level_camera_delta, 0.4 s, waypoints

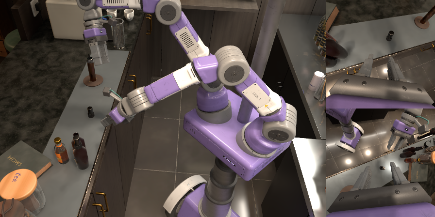R -221 668 976, 21 84 -50, -26 -44 -86, 55. L -186 809 804, -57 74 35, 53 0 85, 42. Camera 890, 2 68 73, 100 -2 0

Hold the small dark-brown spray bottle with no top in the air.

R491535395476532458500 L500500500
